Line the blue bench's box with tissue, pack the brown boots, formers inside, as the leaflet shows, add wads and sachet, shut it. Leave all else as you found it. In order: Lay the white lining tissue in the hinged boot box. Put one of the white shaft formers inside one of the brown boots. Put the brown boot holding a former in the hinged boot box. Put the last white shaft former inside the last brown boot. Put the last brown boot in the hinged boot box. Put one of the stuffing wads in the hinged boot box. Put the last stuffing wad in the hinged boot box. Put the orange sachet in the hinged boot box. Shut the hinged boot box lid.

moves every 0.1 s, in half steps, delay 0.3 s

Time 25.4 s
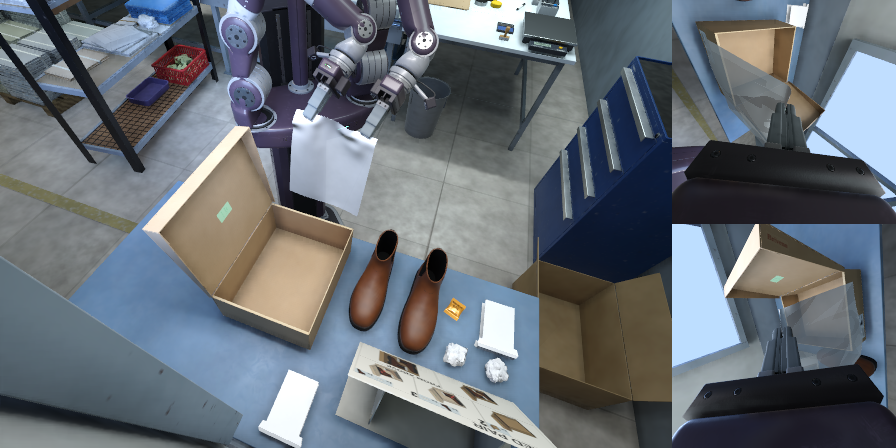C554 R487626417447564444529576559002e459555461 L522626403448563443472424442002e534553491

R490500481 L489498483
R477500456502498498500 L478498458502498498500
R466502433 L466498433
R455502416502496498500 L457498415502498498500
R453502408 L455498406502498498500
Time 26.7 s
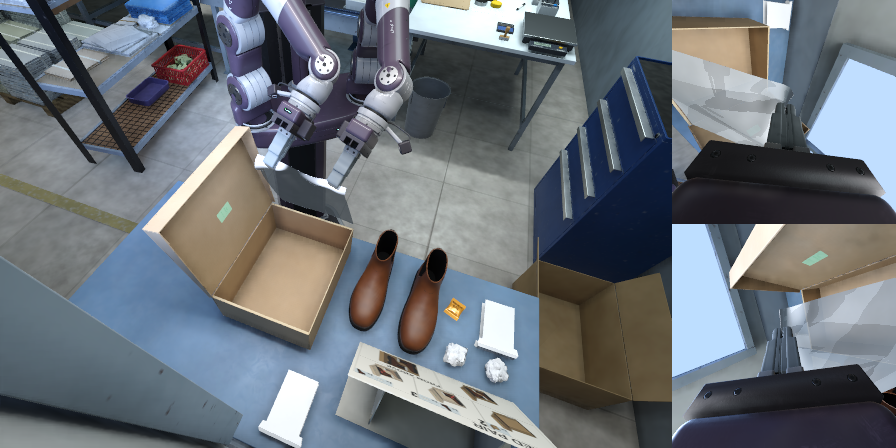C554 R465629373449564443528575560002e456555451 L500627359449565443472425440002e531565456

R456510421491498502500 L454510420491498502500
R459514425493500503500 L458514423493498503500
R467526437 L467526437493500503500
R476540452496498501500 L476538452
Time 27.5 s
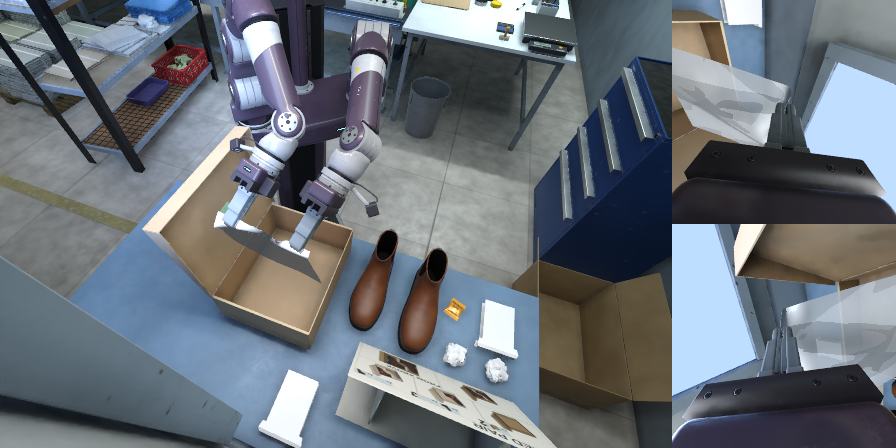C554 R448639344448559439526580555002e458562432 L484637330448560439474421445002e523587433

R496560489 L496560489
R502558500502500498500 L500558500502498500500
R510556521507500497500 L507556522507500497500
R514554540511498496500 L516554540511500496500
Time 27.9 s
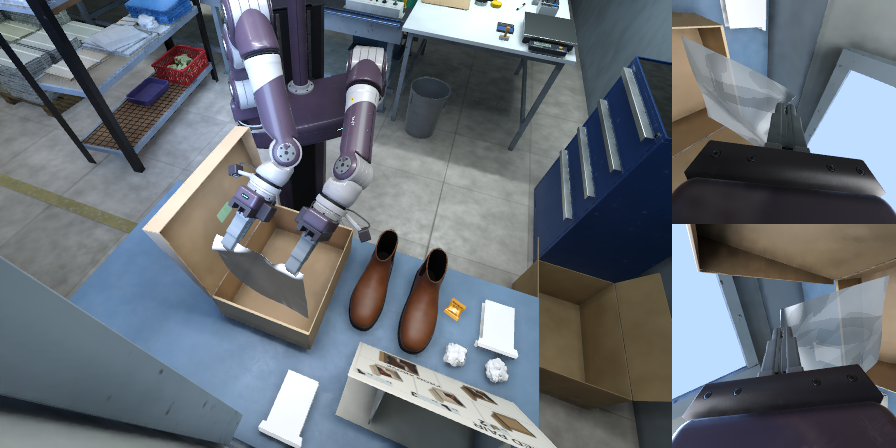C554 R446654338448559438526580555002e460570420 L481652324448559438474420446002e521600426

R517552551513498495500 L521554552513500495500
R521554554513500495500 L522554556513500495500
R521554554515500495500 L522554556516500493500
R521554554518500494500 L522556556518500494500
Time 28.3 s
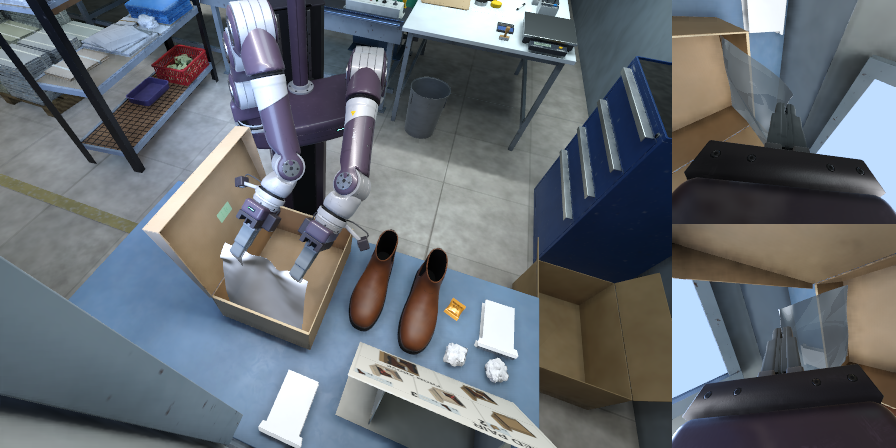C554 R449666345450565443528575560002e463573417 L484665330450565443472425440002e522599426

R521554554518500492500 L522556556518500494500
R520554556518500492500 L522554556518500494500
R520554556518500494500 L522554558518500492500
R520552556518500494500 L522554558520500492500
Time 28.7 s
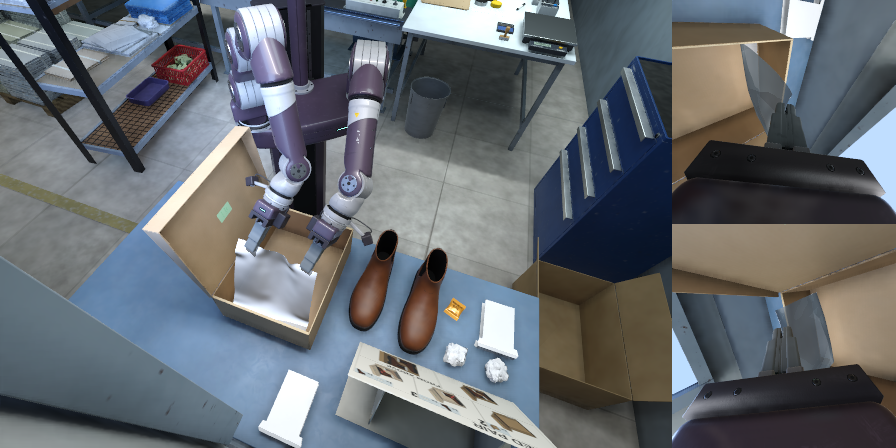C554 R453677355453572450531567567002e466575417 L488676340452572449470433433002e523597428

R521552554518500492500 L520554556520502494500
R521552554518500492500 L520552556518502494500
R519550553520500492500 L519552553518500492500
R518548549520500492500 L519550551521500490500
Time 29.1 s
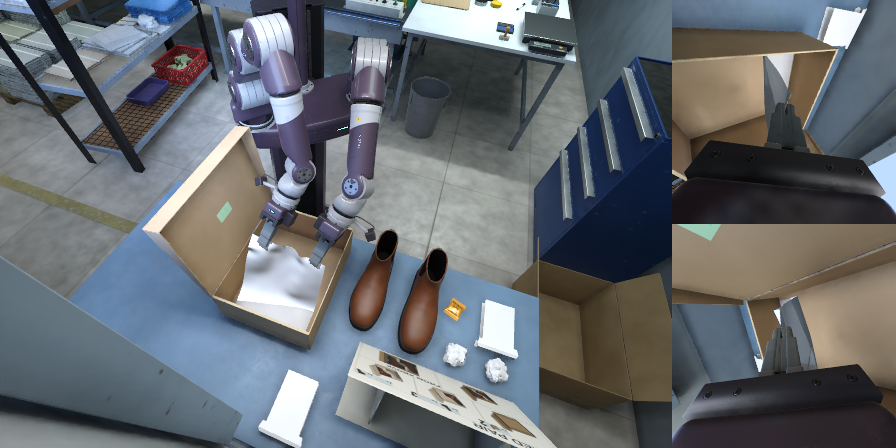C554 R457689366456580460534556575002e470579415 L493688352456581460467444424002e524597428

R516548547521500490500 L518548549521500490500
R516546547521500490500 L516548547520500492500
R515542544520500492500 L515544542520500492500
R512538539518500494500 L514538538518500492500
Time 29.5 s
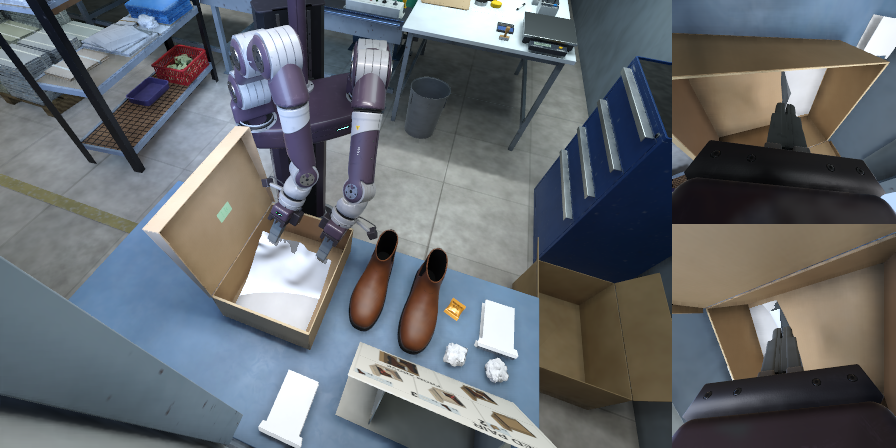C554 R462702378462589474537541583002e474584412 L497701364462589474463459417002e524600427

R509532533516500493500 L511532533516500493500
R509526526513500495500 L508526528513500495500
R506516520509500496500 L506516520
R501508513505500497523 L504508511504500499523
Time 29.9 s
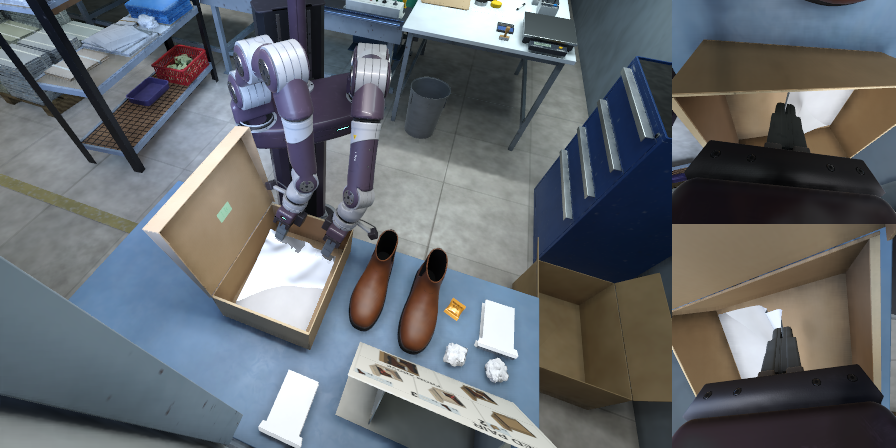C554 R465710386466593484539529588002e476588410 L500709371466593485462471412002e524603425

R501502506 L503502507
hold
hold
hold
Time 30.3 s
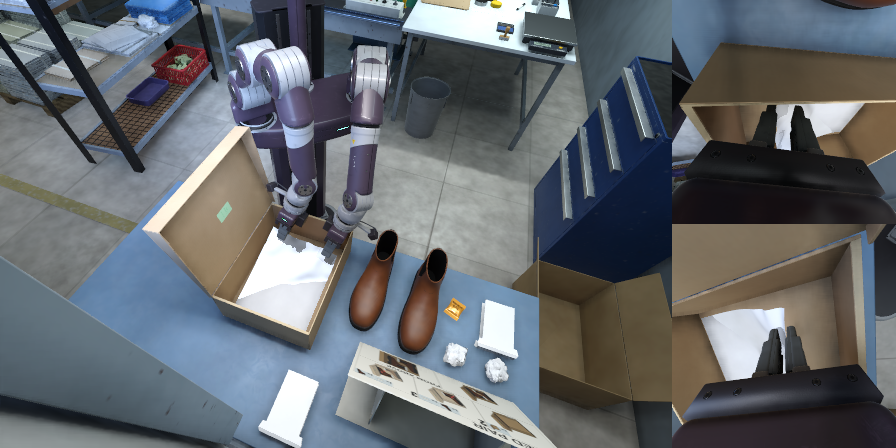C554 R466713389468594490539523589024e477591408 L501713374468594490461477411025e524605424

hold
hold
hold
R501498504 L501498504
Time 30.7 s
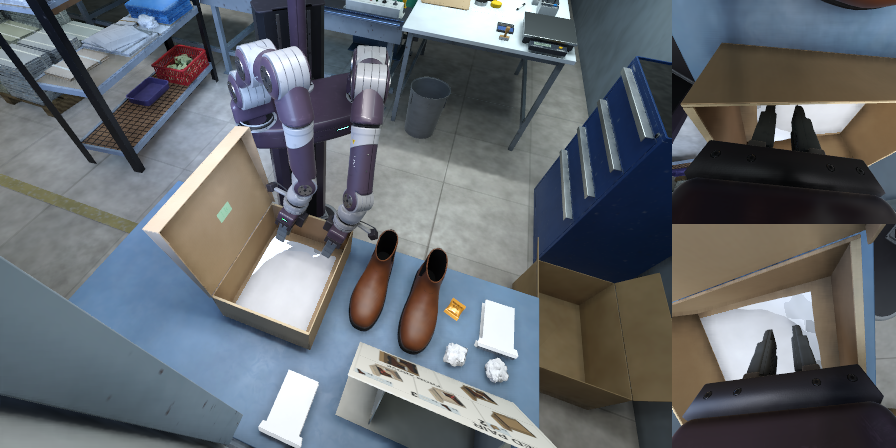C554 R466713389469594490539523589025e477591408 L501713375468594490461477411025e524605424

hold
hold
L502498502
hold
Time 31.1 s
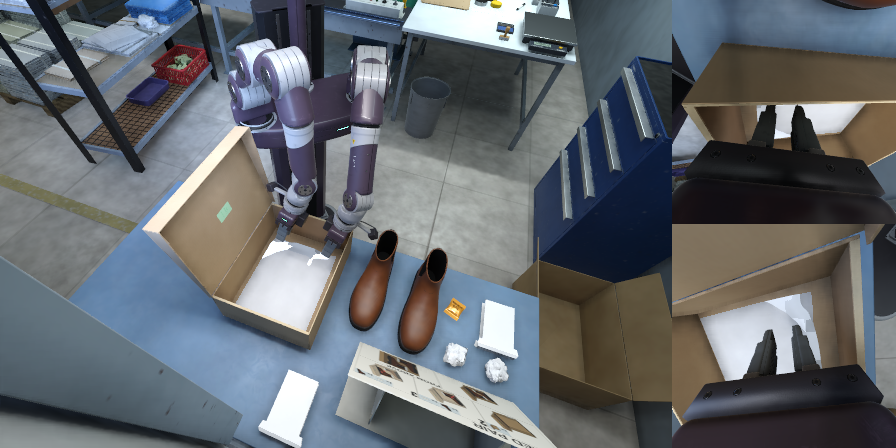C554 R466713389469594490539523589025e477591408 L501713375468594490461477411025e524605424

hold
R502492502 L502492502498500500500
R502484500498500502500 L502484500
R504466499495500503500 L504464499496500501500
R507446497493500503500 L507446497493500503500
R507432497491500504500 L509432496491500504500
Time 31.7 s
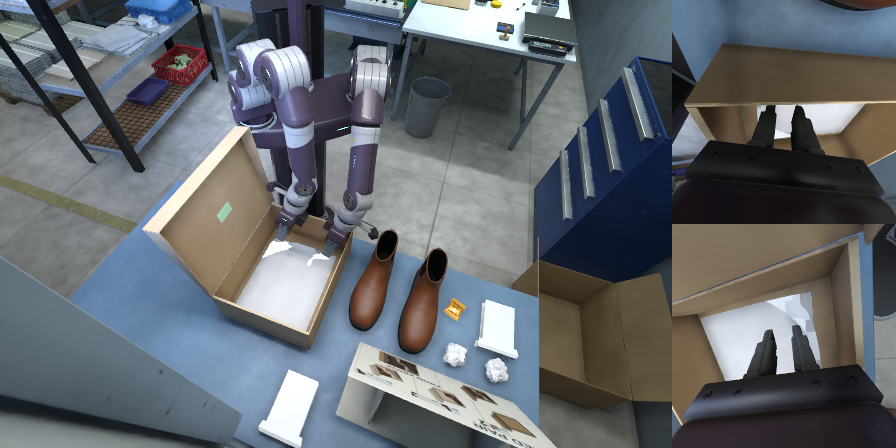C554 R466712389468594490539523589025e477589409 L501712375468594489461477411025e524604425

R510424492489500506500 L508422492489500504500
R510412482487500505500 L508412483487502505500
R510406474482500506540 L508408475484500507500
R514410464479496504540 L512418472485498505500
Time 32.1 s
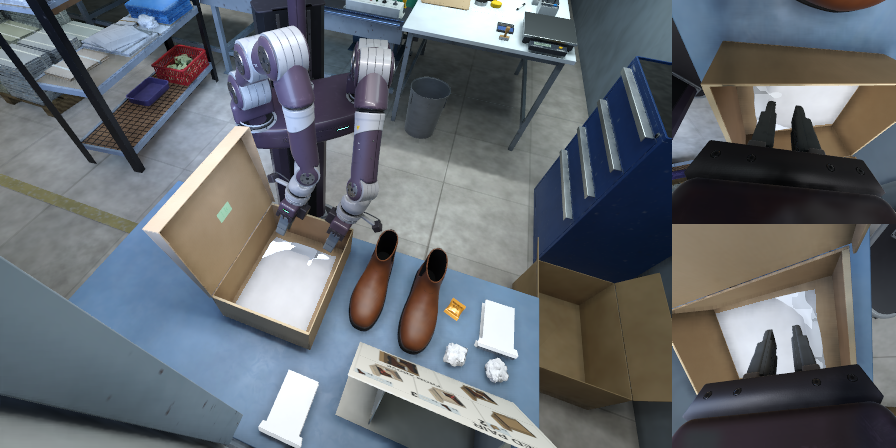C554 R467700388466593484538529588025e476579417 L503700373466593484462471412025e526593430

R523420452478492497540 L521434470485496503500
R538432429475486490536 L534458467486492499500
R555442410472480486500 L549480464488490497500
R565446402473476484500 L560492460489488495500
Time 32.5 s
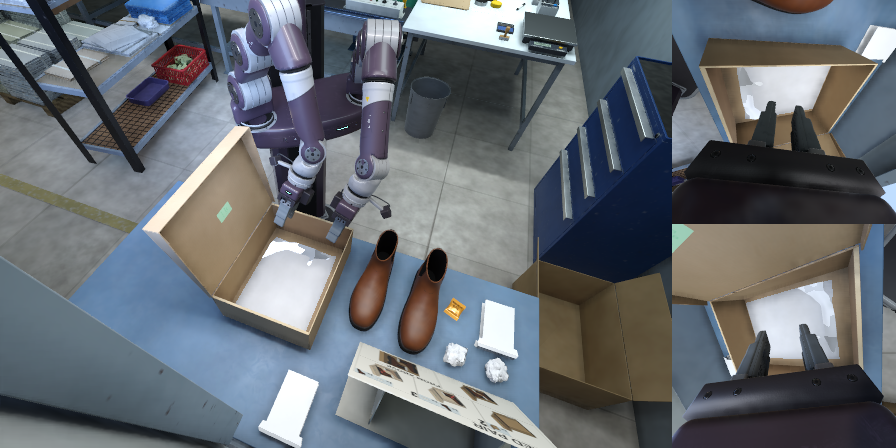C554 R470683382464589472536541584058e472570425 L505683369463589474463461416025e529585435

R569448401473474484500 L566498461489486495500
R566450406473476484500 L563500467489486494500
R556454420477478485500 L554500471489488494500
R539466445484484490500 L537498482493492496500
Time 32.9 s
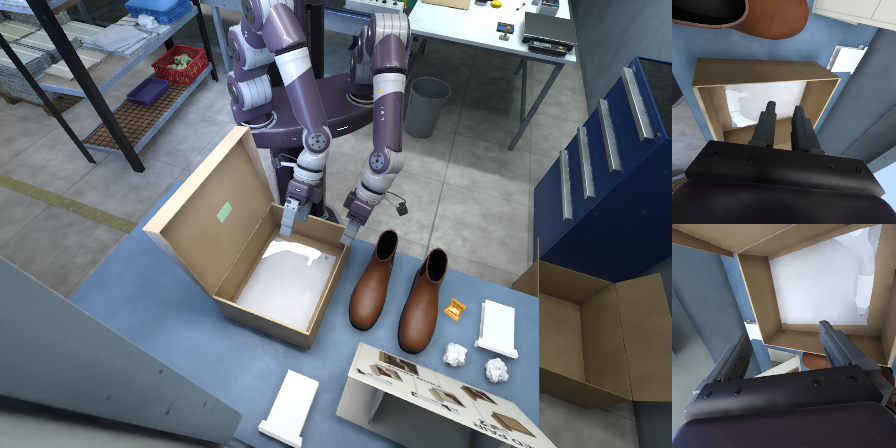C554 R482668361480584450529554579094e469567427 L517677359468587462469453418025e534585435

R521480472491490494500 L518498492497496497500
R509488488 L509498498
L502498500498500500500
hold
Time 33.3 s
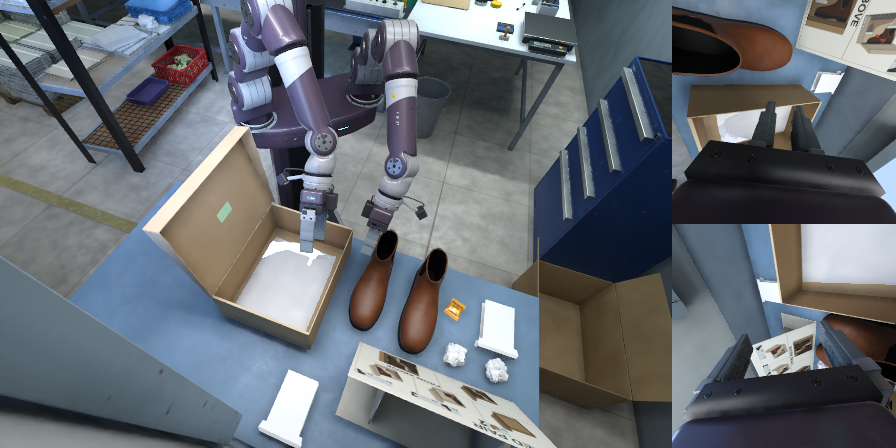C554 R493660345494577437523563575094e469568425 L527678353473585455474449418025e537586434

hold
hold
B505503498
B512509494
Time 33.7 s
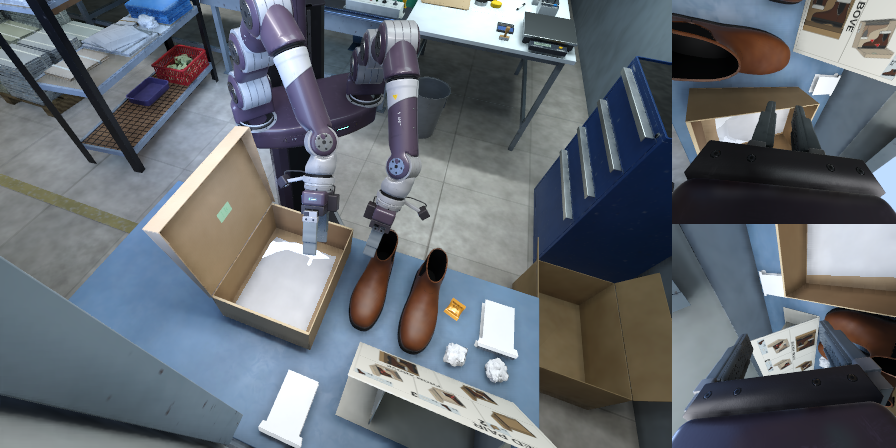C554 R493660344496577436523563574094e469568425 L528678353474585454474448419025e538586434

B521516490
B529523487
B536528483
B542532480
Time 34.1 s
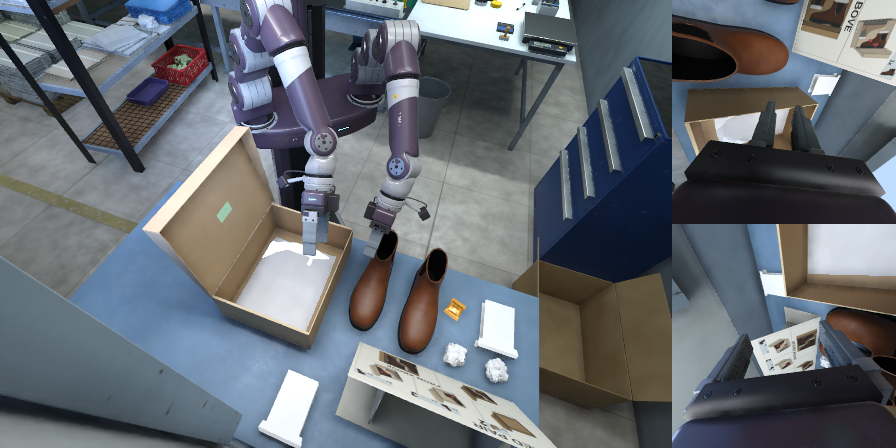C554 R493659343496577436524563574094e471568423 L528677352474585454473448419025e540586432

B547535478
B550538476
B553540475
B553540475
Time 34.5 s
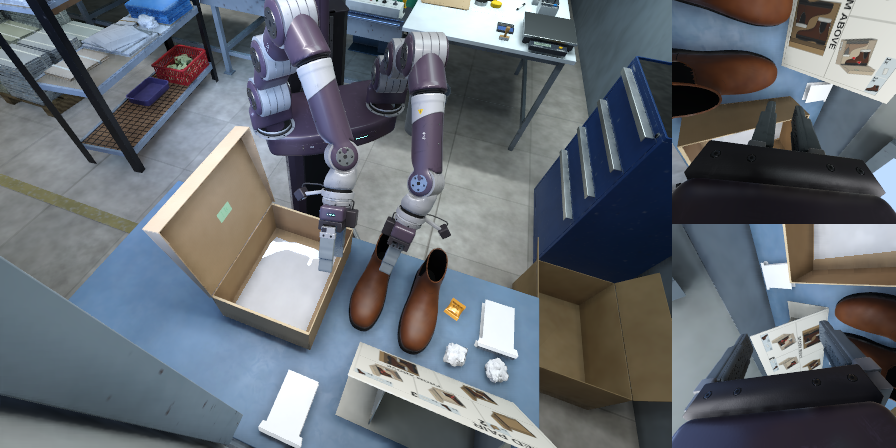C554 R505660331492577436528563573094e488568411 L540678337471585456468448421025e557586415

B552539476
B550537477
B545534479
R497498503 B539529481
